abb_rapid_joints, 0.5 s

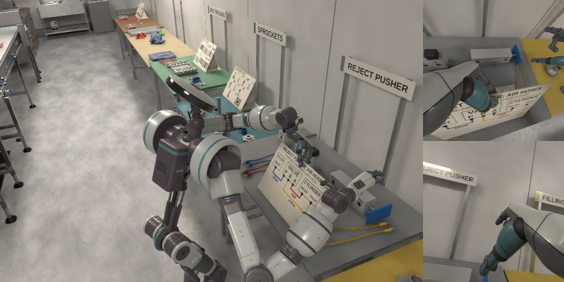R joints -1 38 48 125 -138 35 -150, 558 -641 257, 81 0 -58, 53 -43 73, 81, tips 22 -13 152, 22 124 154, 9 54 93. L joints 95 4 -68 104 75 -84 92, 492 -334 252, -58 -39 -71, -81 31 50, 0, tips 21 -48 153, 27 -65 154, 6 -66 154. Torso joints 486. Base. Camera -732 -1092 1240, 55 66 -51, 74 -67 -6
T_ROB_R: MoveAbsJ [-0.9,38.0,47.9,125.3,-138.0,35.0,-150.2], vmax, fine, tool0;
T_ROB_R: g_MoveTo 81.1;
T_ROB_R: Set_thumb [21.5,-12.5,152.3];
T_ROB_R: Set_index [21.7,123.8,153.9];
T_ROB_R: Set_middle [8.7,54.1,93.2];
T_ROB_L: MoveAbsJ [95.3,4.4,-67.7,104.2,74.5,-84.0,92.1], vmax, fine, tool0;
T_ROB_L: g_MoveTo 0.0;
T_ROB_L: Set_thumb [20.7,-48.1,152.6];
T_ROB_L: Set_index [27.5,-64.9,154.5];
T_ROB_L: Set_middle [5.7,-65.6,154.2];
Set_torso [486.1];
Set_base [0.0,0.0,0.0];

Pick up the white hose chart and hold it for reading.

T_ROB_R: MoveAbsJ [-1.0,38.0,47.9,125.4,-138.0,35.0,-150.2], vmax, fine, tool0;
T_ROB_R: g_MoveTo 52.7;
T_ROB_R: Set_thumb [21.7,8.1,153.1];
T_ROB_R: Set_index [21.7,105.3,154.5];
T_ROB_R: Set_middle [8.7,54.1,93.1];
T_ROB_L: MoveAbsJ [99.5,7.3,-61.7,104.9,80.8,-88.9,91.8], vmax, fine, tool0;
T_ROB_L: Set_thumb [25.7,-79.1,138.5];
T_ROB_L: Set_index [28.8,-43.7,144.3];
T_ROB_L: Set_middle [6.9,-55.4,148.5];
Set_base [0.1,0.0,0.0];
